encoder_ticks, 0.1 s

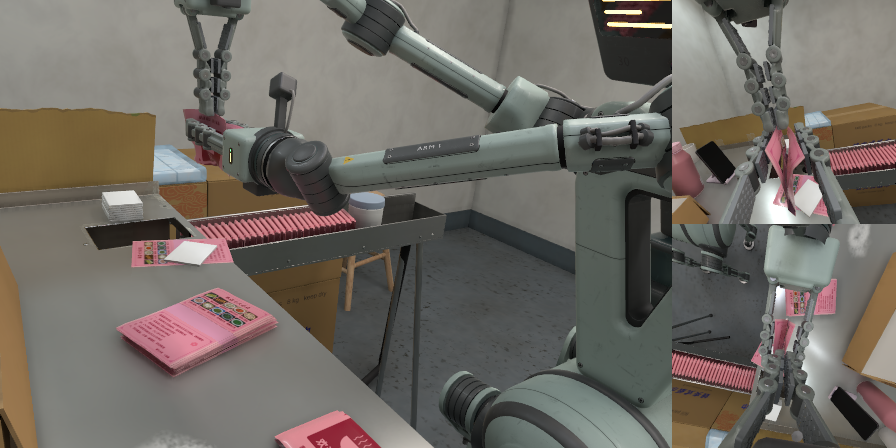R joints 123 43 -102 59 105 -111 -76, 613 -371 1018, 0 0 -100, 100 3 0, 2. L joints 105 -10 -120 58 63 33 54, 611 -378 980, 6 -100 1, -100 -6 0, 33. Torso joints 233. Camera 891 308 1121, -56 -76 -34, -82 56 9
3445,2539,888,2718,3245,779,1188,2,3243,1934,682,2705,2766,2423,2665,33,233

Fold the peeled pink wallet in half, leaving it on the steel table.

3445,2538,888,2717,3245,779,1187,0,3237,1905,677,2668,2765,2422,2680,21,234
